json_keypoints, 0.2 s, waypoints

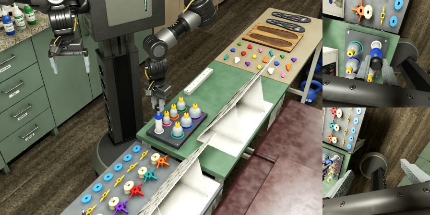R 364 -342 382, 0 0 -100, -42 -91 0, 110. L 474 -40 158, 1 0 -100, -88 -47 0, 26. Base. Camera 1532 -535 1125, -69 33 -64, 45 89 -2
{"right": {"points": [363.7, -342.0, 501.9, 391.2, -283.1, 381.9, 336.3, -400.9, 381.9]}, "left": {"points": [473.1, -39.8, 278.1, 453.3, -50.9, 158.0, 494.2, -28.8, 158.2]}, "base": [0.0, 0.0, 0.000]}

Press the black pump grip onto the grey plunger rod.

{"right": {"points": [364.2, -341.3, 501.8, 391.7, -282.6, 381.7, 336.7, -400.4, 381.9]}, "left": {"points": [472.7, -40.0, 265.9, 446.9, -54.3, 145.7, 500.0, -25.4, 146.1]}}
